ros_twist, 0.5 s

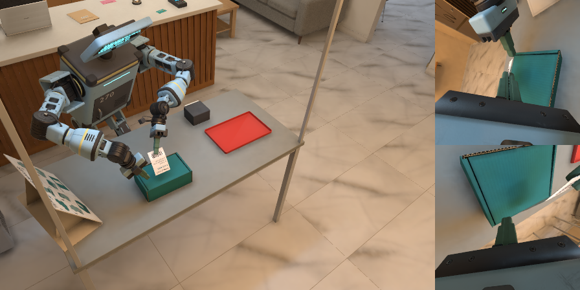R 615 -257 963, 29 40 -87, 27 84 47, 0. L 582 -158 1026, 47 -66 -59, -64 20 -74, 0. Base. Camera 1467 -904 2178, -42 58 -70, 79 61 4

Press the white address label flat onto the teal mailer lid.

right_twist: {linear: {x: 0.000, y: 0.000, z: 0.000}, angular: {x: 0.00, y: 0.00, z: 0.00}}
right_gripper: {position: 0.000}
left_twist: {linear: {x: 0.003, y: 0.000, z: 0.000}, angular: {x: 0.00, y: 0.00, z: 0.00}}
left_gripper: {position: 0.001}
cmd_vel: {linear: {x: 0.000, y: 0.000}, angular: {z: 0.000}}
